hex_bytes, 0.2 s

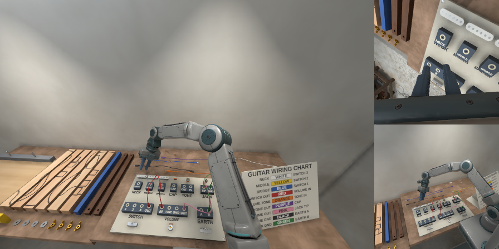R -251 596 486, -40 85 -34, 80 51 32, 21. Base. Camera 769, 0 53 85, 100 0 0

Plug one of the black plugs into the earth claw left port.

91C7DA7F28269116A8CFF800800800
